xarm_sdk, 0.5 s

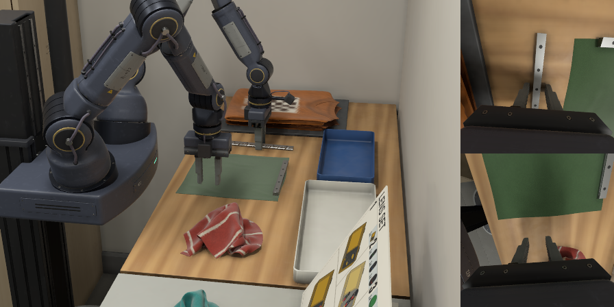R 341 -18 72, 0 0 -100, 100 -1 0, 34. L 417 354 14, 1 0 -100, -7 -100 0, 32. Base. Camera 702 -1640 893, -17 90 -41, 98 18 -1
right.set_servo_cartesian([340.8, -18.4, 72.1, -180.0, -0.1, 89.3])
right.set_gripper_position(264)
left.set_servo_cartesian([417.3, 354.3, 13.5, 179.7, -0.3, -4.0])
left.set_gripper_position(248)
base.move(0.0, 0.0, 0.0)

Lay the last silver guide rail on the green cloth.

right.set_servo_cartesian([340.7, -18.4, 72.1, -180.0, -0.1, 89.2])
left.set_servo_cartesian([417.3, 354.5, 13.6, 179.7, -0.3, -3.9])
left.set_gripper_position(0)
base.move(0.2, 0.2, 0.0)
